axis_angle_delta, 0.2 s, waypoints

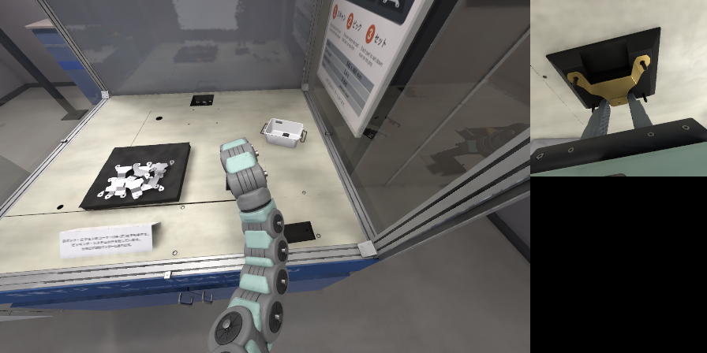R 811 56 -15, 52 3 -86, -5 100 0, 33. Base. Camera 295 -6 566, 62 -5 -79, -8 -100 0

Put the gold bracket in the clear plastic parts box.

position: 0.0 0.0 0.8; rotation: 0.28 0.83 0.49 0.1; gripper: 0.0
base: 0.0 0.0 0.0
